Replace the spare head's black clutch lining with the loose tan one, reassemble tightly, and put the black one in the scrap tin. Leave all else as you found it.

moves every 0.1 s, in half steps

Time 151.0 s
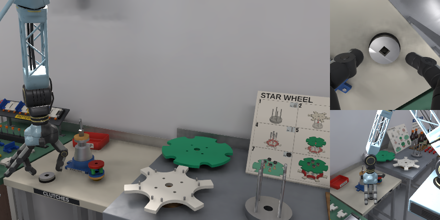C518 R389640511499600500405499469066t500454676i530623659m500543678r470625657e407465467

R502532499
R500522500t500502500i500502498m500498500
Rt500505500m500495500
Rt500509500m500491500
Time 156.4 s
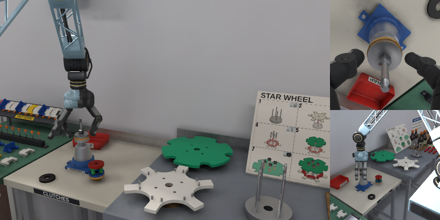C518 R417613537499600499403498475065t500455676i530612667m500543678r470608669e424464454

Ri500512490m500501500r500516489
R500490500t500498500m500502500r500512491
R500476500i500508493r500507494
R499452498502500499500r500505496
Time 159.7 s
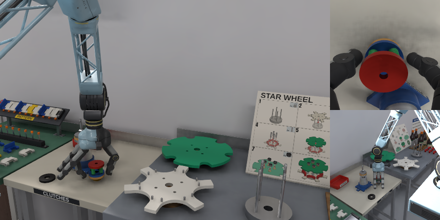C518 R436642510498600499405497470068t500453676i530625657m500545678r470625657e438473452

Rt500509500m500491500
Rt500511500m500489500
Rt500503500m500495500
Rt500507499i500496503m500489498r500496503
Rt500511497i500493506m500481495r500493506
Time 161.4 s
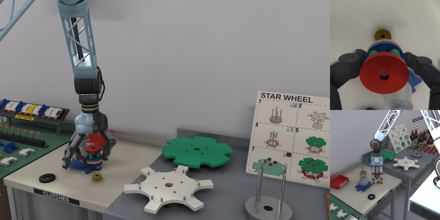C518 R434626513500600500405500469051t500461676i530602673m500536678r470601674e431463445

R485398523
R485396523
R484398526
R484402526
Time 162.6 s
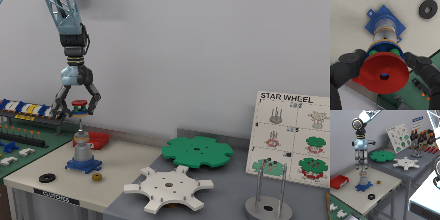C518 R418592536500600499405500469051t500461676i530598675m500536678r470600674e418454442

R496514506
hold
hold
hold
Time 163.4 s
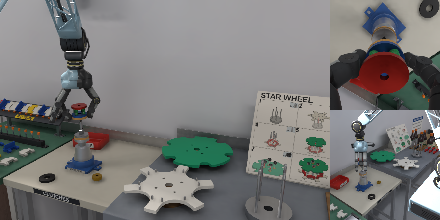C518 R417596537500600499405499469051t500461676i530598675m500536678r470600674e420456445

R500546500
R501544497
R500536500
R499524498
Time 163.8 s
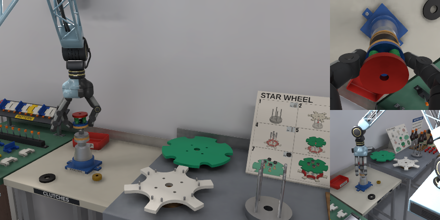C518 R417604537499600498405499469051t500461676i530598675m500536678r470600674e422460450

R499518498
R500512500
R502512499
R503514501
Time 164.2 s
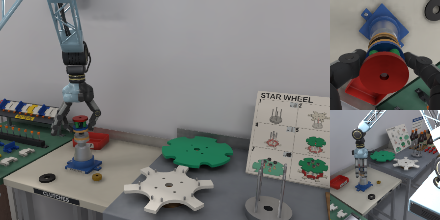C518 R417608537499600498405499469051t500461676i530598675m500536678r470600674e423461451

R502514499
R500516500
R500516500t500510498i500499500m500484496
Rt500504499m500494499
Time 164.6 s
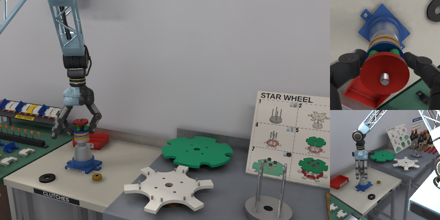C518 R417611537499600498405499470051t500461676i530598675m500536678r470600674e424463453

Rt500499500i500501500m500501500
Ri500501500
Rt500499500
R500500500t500499500m500501500
Rt500497500m500502500
Rt500493500i500508495m500507500r500508495
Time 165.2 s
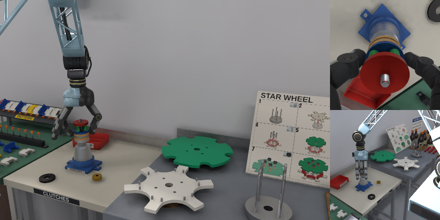C518 R417612537499600498405499469057t500459676i530599675m500539678r470600674e424463453

Rt500492500i500514491m500508500r500514491
Rt500495500i500515490m500506500r500514491
Ri500516489r500514490
R500490500i500514490r500512491
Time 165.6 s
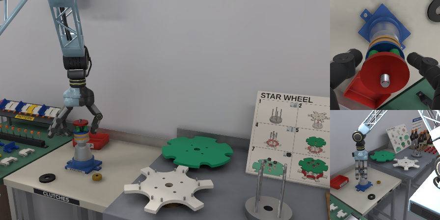C518 R417612537499600498405499469069t500453676i530614665m500545678r470615665e424463453

R500476500i500510492r500509492
R499452498502500499500
R499432498t500501500i500502498m500499500r500503497
R504424494502500499500t500505500m500496500
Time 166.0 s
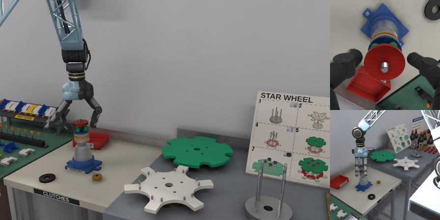C518 R417605537500600499405499469070t500453676i530621660m500545678r470620661e421459449

R509430487t500508500m500492500
R521452470t500510500m500489500
R534472452500500500500t500503500m500495500r500503497
R544496436m500499500r500504497
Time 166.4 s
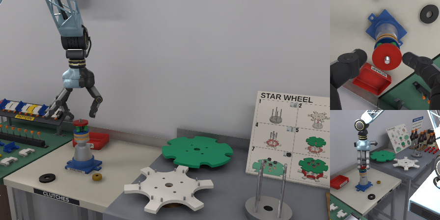C518 R421593531500600500405500469053t500460676i530621660m500537678r470621660e419453439

R549512431t500502500m500499500
R540544440m500496500e526502476
R531572455t500508499i500500499m500488498r500499501
R522594469t500502500i500503497m500498500r500501499
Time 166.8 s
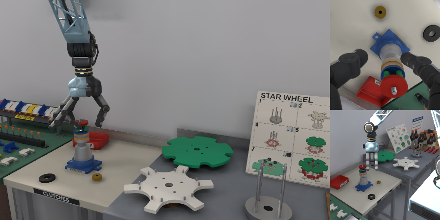C518 R429600519500600500405500469048t500462676i530621660m500533678r470624657e423453434

R519602475t500501500i500505496
R516606474i500505496
R518606473i500505496r500502498
R516600474r500503497
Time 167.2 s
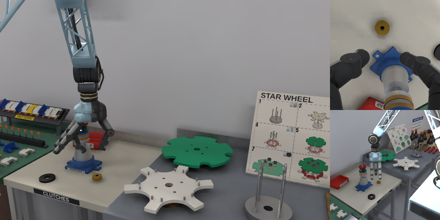C518 R433619515500600500405500469046t500464676i530624658m500533678r470622659e431461442

R514592478
R512570483
R508546489
R504520494
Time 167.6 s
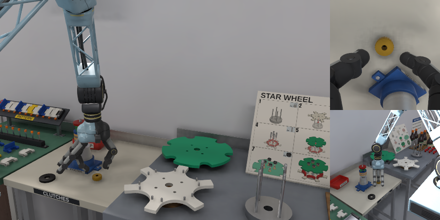C518 R436637510500600500405500469047t500464676i530625657m500534678r470622659e435469450

hold
hold
hold
hold
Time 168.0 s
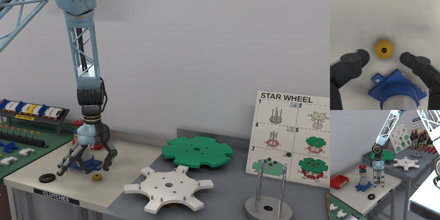C518 R436637510500600500405500469047t500464676i530625657m500534678r470622659e435469450

R500506500t500501500
R500514500
R501526502
R501532502
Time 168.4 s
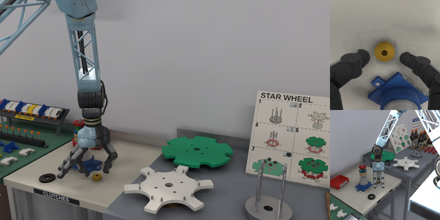C518 R436641510500600500405500469046t500464676i530625657m500534678r470622659e436471452

R500530500
R500520500t500501500m500498500r500502498
R500508500t500505500m500495500
Rt500508500m500492500
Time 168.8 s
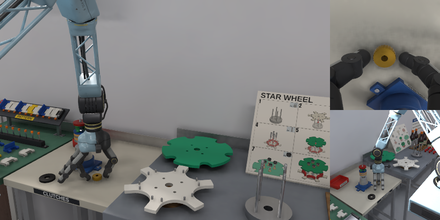C518 R436645510500600500405500469041t500466676i530625657m500531678r470621660e437474455

Rt500511500m500489500r500503497
R500500500t500501500i500499501m500497499
Rt500504499i500496503m500493498r500501499
Rt500507497i500493506m500487495r500497502
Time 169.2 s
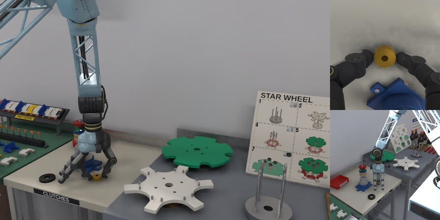C518 R436645510500600500405500469032t500471676i530624658m500526678r470621661e437474455

Rt500510497i500493506m500485495r500494505
Rt500511497i500492506m500485495r500493505
Ri500492506r500495504
R500492500i500492506r500496503
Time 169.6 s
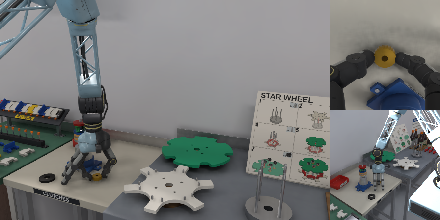C518 R436645510500600500405500469030t500472675i530613666m500525677r470612668e437474455

R500482500i500492505r500494504
R497462504i500492505r500497502
R493440508i500492505
R491418513i500492504r500498501
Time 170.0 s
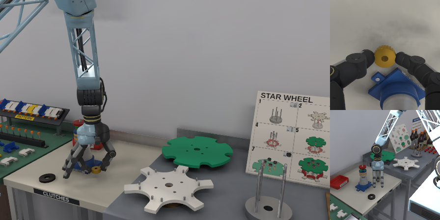C518 R435636512500600500405500469030t500472675i530604672m500525677r470608670e435469451

R487404518
R486396521
R484392521i500495502r500497502
R486392521
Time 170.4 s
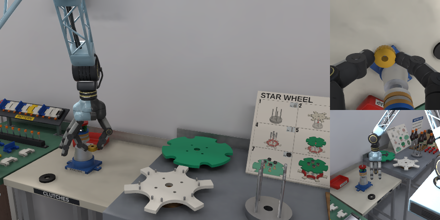C518 R432615515501600500405501469030t500472675i530597675m500525677r470605672e429459441

R485394523
R485398523
R484402526r500501499
R477418534
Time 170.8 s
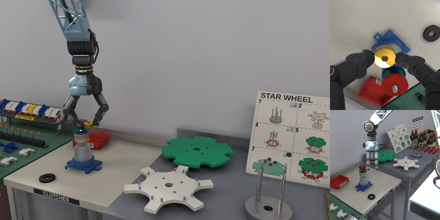C518 R429594520501600500405500469030t500472675i530595676m500525677r470603673e421451432

R466444548
R457476562r500498501
R454498570
R459512561
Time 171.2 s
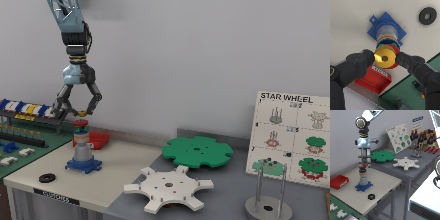C518 R420589532500600499405500469030t500472675i530595676m500525677r470602673e418452437

R471516541r500497501
R486514521
hold
Rm500485496r500496502
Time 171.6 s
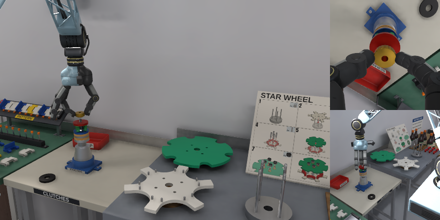C518 R417592537500600499405500469030t500472675i530595676m500525677r470600674e419454443

hold
hold
R500506500
R500510500
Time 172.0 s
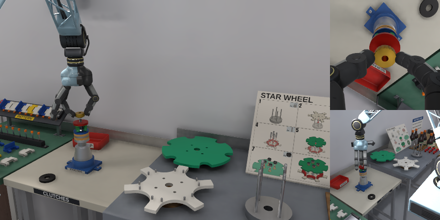C518 R417593536500600500405500469030t500472675i530595676m500525678r470596676e419454443

R500514500
R500514500
R499512498
R499510498
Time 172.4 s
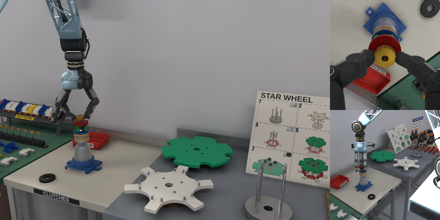C518 R417595537500600500405500469030t500472675i530595676m500525678r470596676e420456444

hold
hold
hold
R500502500502540499500
R499500498502580499500
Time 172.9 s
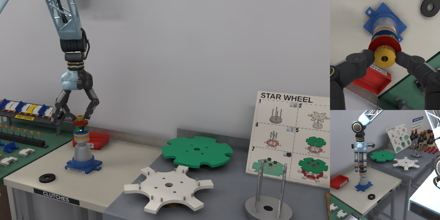C518 R417596537500600500403500478030t500472675i530595676m500525678r470596676e419455445

R499500498500602500500
R499502498501604502500
R499500498501604502500
R499500498500604500500
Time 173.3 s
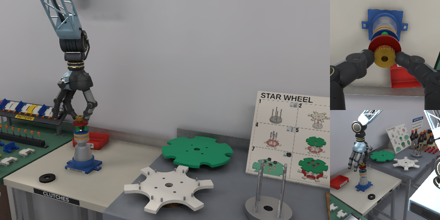C518 R417596537500600501412500547030t500472676i530595676m500525678r470596676e410453447

R499500498500604500500
R499500498500604500500
R499500498500604500500
R497500499500602500500
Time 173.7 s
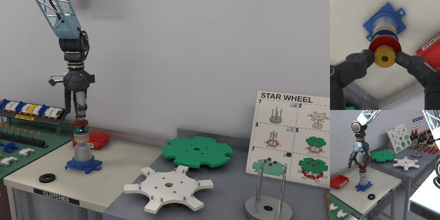C518 R417596537500600500458500591030t500472675i530595676m500525678r470596676e402451450

R497500499500602500500
R497500499500600500500
R497500499500600500500
R497500499500598500500
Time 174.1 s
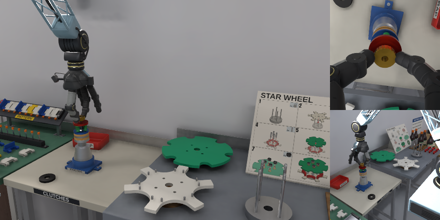C518 R418596537500600500527500596030t500472675i530595676m500525678r470596676e395450452

R497500499500598500500
R497500499500600500500
R497500499502600499500
R497500499502600499500e475500508
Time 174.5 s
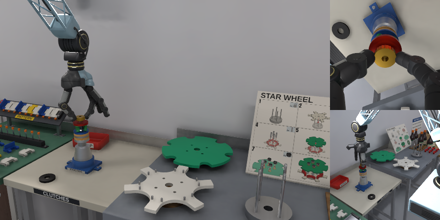C518 R417596536500600500583500556030t500473675i530595676m500525678r470596676e388450454

R497500499501598502500
R498500501501598502500
R498500501500600500500
R497500499500600500500
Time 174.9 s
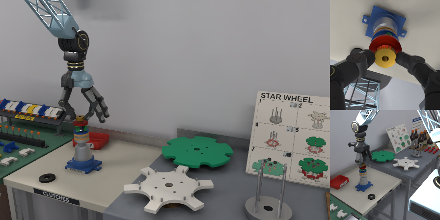C518 R417596536500600500600500490030t500473675i530595676m500526678r470596676e383450456

R498500501500598500500
R500500500500598500500
R498500501500600500500
R499500498500602500500
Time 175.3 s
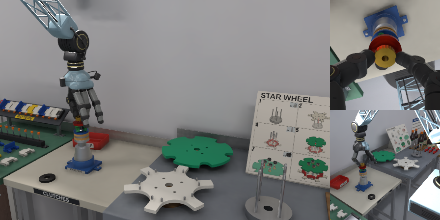C518 R417596536500600500563500422030t500473675i530595676m500526678r470596676e376451459

R499500498500604500500
R499500498500604500500
R499500498502604499500
R499500498502602499500
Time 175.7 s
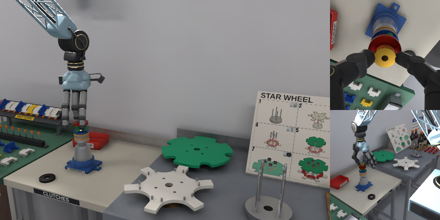C518 R417596536500600500495500400030t500472676i530595676m500525678r470596676e368453462

R499500498500580500500t500505499m500492498
R499500498500542500500t500501500m500501500
R499500498500512500500t500500499e487506504
Rt500500499m500501500
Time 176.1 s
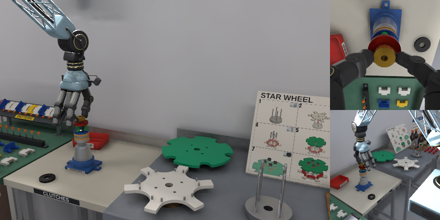C518 R417596536500600500459501409032t500471676i530595676m500526678r470596676e363454464

R500500500t500500499m500501500
Rt500499500m500502500
Rt500496500i500502499m500505500r500502499
Rt500493500i500515492m500507500r500515492
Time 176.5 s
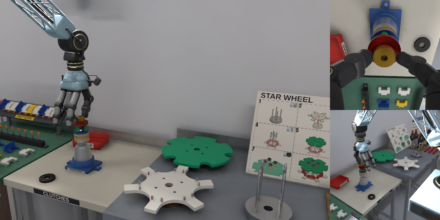C518 R417596536500600500459500409036t500469676i530595676m500528678r470596676e362454464

R500500500500486500500i500517491r500517490
R500500500500450500500t500497500i500516490m500503500r500516490
R500500500500416500500i500515489r500512491
R502500499500400500500i500513490r500512490
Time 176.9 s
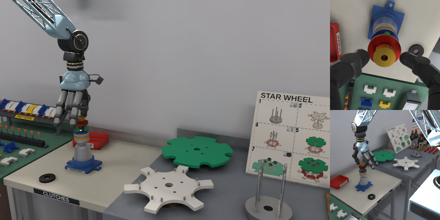C518 R417596536500600500489500401046t500464676i530614665m500533678r470615665e366453463

R502500499500398500500r500510492
R500500500500400500500i500505496
R500500500500400500500i500502498
R500498500500400500500
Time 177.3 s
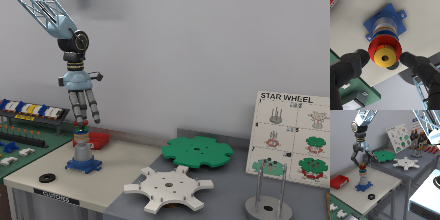C518 R417596536500600500557500418046t500464676i530624658m500533678r470625657e373452460

R500500500500400500500i500501499
R500500500500400500500
R502500499500400500500
R502498499500400500500
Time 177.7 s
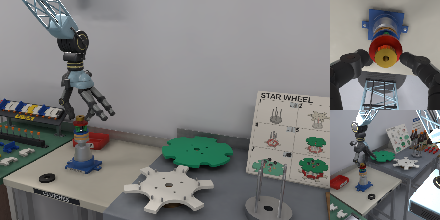C518 R417596536500600500594500467046t500464676i530624657m500533678r470625657e380451457

R500500500500400500500
R500500500499398498500
R500500500499398498500
R500500500498400501500
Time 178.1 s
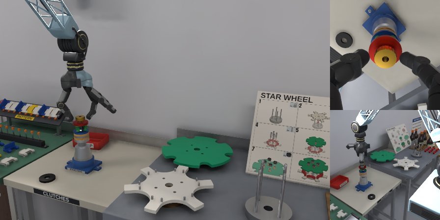C518 R417596536501600500589499546046t500464676i530625657m500533678r470625657e387450455

R500500500498400501500
R500500500498400501500
R500500500500400500500
R500500500500400500500
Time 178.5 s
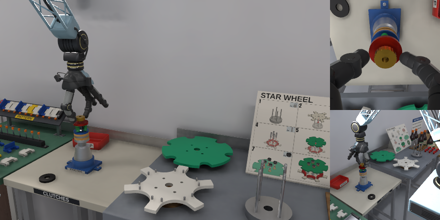C518 R417596536500600500538500593046t500464676i530625657m500533678r470625657e393450453

R500500500500400500500
R500500500500400500500
R502500499500400500500
R502500499498400501500
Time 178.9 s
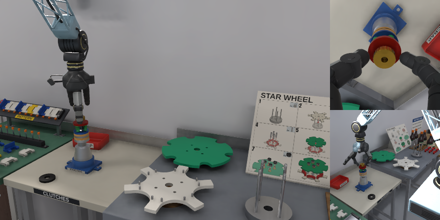C518 R417596537500600501468500595046t500464676i530625657m500533678r470625657e400451450

R500500500498400501500e543508488
R500500500500400500500
R500500500500400500500
R500500500500400500500
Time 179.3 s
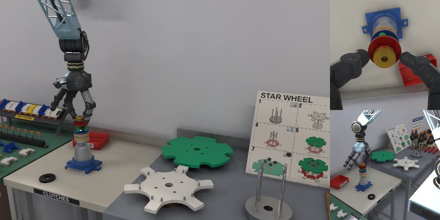C518 R417596536500600500414500551046t500464676i530625657m500533678r470625657e408452448

R500500500500400500500m500499500
R500502500500400500500t500504500m500495500
R500500500500400500500t500507500m500492500
R500500500500420500500t500510500m500489500
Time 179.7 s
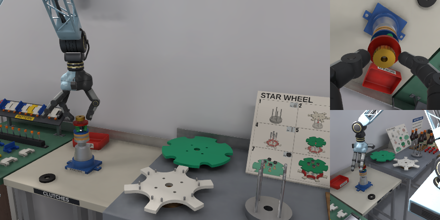C518 R417596537500600501402500482040t500466676i530625657m500530678r470625657e416455445

R500500500500458500500t500510500m500494499
Rt500504500m500499499
Rt500501499i500499501m500494498
Rt500505498i500495504m500487496r500497503
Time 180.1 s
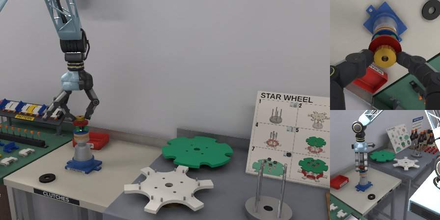C518 R417596537500600501407500464033t500471676i530625657m500527678r470625657e419456445

R500500500500508500500t500510497i500493506m500480494r500492506
R500500500500542500500t500511497i500492506r500491508
R500500500500578500500t500511497i500492506r500492506
R500500500500598500500i500492506m500482494r500492506
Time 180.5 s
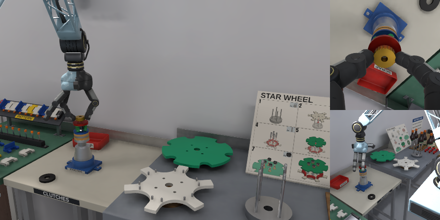C518 R417596537500600501400500490030t500471676i530616663m500524678r470616664e415454446

R500500500500602500500i500492505r500492506
R500500500500604500500t500511496i500492505r500492505
R499500498500604500500i500492505r500492505
R499500498500602500500i500492505r500495503
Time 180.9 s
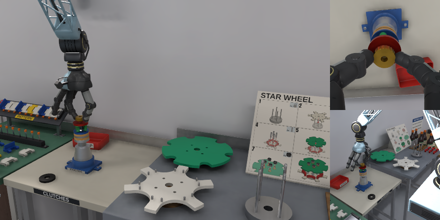C518 R417596537500600500419500559030t500471675i530607670m500524678r470606671e407452449

R499498498500602500500i500492504r500494503
R499498498500602500500t500511497i500492504
R499498498500602500500i500493504r500496502
R499498498500600500500i500495503r500496502
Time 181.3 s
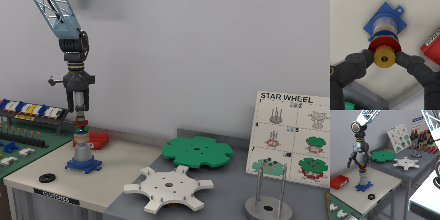C518 R417596537500600500470500595030t500471675i530599674m500525678r470601674e399451451

R499500498502598499500
R499498498502598499500
R497498499500598500500r500497501
R497500499501600502500
